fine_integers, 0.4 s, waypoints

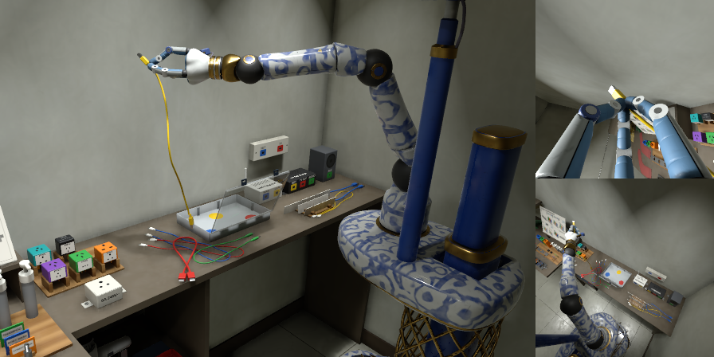R 502 582 1366, 71 70 -3, -15 12 -98, 0, tips 0 -6 147, 7 4 148, -8 3 148. Base. Camera -658 1169 1556, 71 -61 -36, -64 -77 5
50235,58188,136639,-14267,7648,-4638,0,0,-597,14660,724,377,14769,-782,316,14784,0,0,0

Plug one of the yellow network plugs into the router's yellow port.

50235,58185,136642,-14268,7649,-4637,59,0,-5,14295,-370,-244,14071,419,-279,14084,-8,-2,0
